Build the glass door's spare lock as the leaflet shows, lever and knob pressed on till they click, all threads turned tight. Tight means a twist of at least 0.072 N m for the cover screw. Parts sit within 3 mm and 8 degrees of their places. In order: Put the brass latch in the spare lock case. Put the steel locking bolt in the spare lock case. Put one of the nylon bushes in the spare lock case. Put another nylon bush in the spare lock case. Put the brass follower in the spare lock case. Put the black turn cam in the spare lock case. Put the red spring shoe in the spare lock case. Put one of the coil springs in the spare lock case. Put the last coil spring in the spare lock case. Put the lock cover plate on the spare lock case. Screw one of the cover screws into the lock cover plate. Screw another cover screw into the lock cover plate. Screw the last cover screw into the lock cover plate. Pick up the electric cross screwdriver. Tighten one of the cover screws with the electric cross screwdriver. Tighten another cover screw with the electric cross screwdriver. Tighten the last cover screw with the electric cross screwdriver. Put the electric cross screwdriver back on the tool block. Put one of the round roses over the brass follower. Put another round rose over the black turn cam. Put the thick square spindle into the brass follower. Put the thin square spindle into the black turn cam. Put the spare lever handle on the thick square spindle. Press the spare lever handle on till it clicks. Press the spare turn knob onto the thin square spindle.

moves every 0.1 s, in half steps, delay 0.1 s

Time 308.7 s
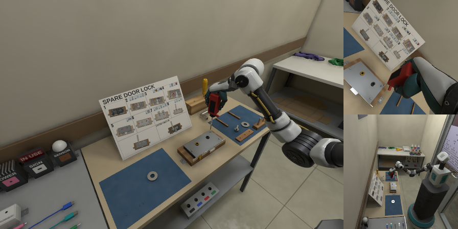C538 R549611403498600502423497564035t513521624i522571625m505571625r490543556l478542551e610611337

R499500496497500500500
R500504493493500500500
R500506493
R502506496
hold
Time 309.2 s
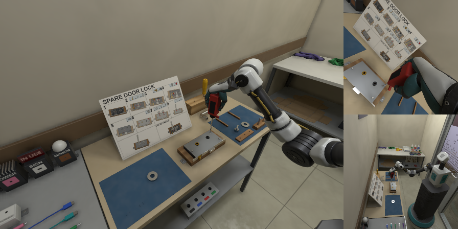C538 R549612402498600499423499564035t513521624i522571625m505571625r490543556l478542551e610611337

R500500497
hold
hold
R499502496
R499508496
